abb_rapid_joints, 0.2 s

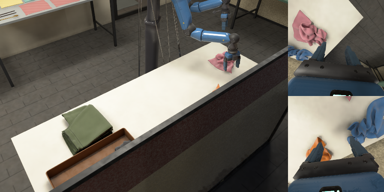R joints 12 18 82 -2 -89 47, 572 -328 152, 16 -8 -98, 85 52 10, 86. L joints -9 4 112 2 -105 0, 480 143 220, 18 -7 -98, 18 98 -3, 62. Torso joints 826. Base. Camera 386 -1896 1246, -21 69 -69, 96 29 0
T_ROB_R: MoveAbsJ [11.7,17.8,81.7,-2.5,-89.3,47.0], vmax, fine, tool0;
T_ROB_R: g_MoveTo 86.0;
T_ROB_L: MoveAbsJ [-9.0,4.0,112.4,2.3,-105.2,-0.1], vmax, fine, tool0;
T_ROB_L: g_MoveTo 61.9;
Set_torso [826.3];
Set_base [0.0,0.0,0.0];

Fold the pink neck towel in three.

T_ROB_R: MoveAbsJ [11.1,17.7,81.7,-2.8,-89.8,39.9], vmax, fine, tool0;
T_ROB_R: g_MoveTo 82.0;
T_ROB_L: MoveAbsJ [-9.7,3.6,112.5,3.0,-105.1,-0.1], vmax, fine, tool0;
Set_base [0.1,0.2,0.0];
